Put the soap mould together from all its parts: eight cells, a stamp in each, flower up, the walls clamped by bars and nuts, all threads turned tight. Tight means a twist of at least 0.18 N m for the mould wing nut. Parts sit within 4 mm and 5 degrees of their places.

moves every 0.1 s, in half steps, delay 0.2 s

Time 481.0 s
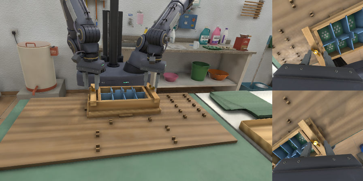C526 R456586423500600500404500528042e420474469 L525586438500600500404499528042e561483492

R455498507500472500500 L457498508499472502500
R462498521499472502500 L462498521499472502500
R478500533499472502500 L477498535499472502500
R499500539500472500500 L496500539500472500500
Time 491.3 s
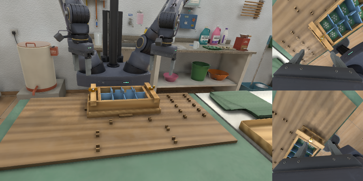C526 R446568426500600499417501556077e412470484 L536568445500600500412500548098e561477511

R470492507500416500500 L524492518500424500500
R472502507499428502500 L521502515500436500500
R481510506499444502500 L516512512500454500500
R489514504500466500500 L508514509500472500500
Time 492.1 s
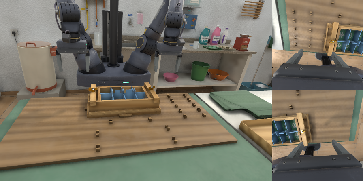C526 R438568427501600500402500479100e405471487 L543568449500600500402500479100e557475518

R499500502
hold
hold
R499498502 L500500503
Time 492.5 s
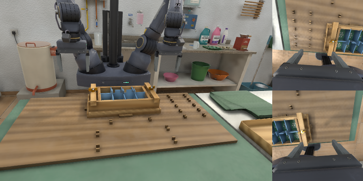C526 R438568427500600500402500480100e405471487 L543568449500600500402500480100e557475518

hold
hold
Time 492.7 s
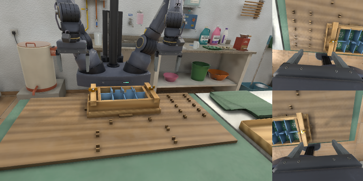C526 R438568427500600500402500480100e405471487 L543568449500600500402500480100e557475518

hold
L499498502
done
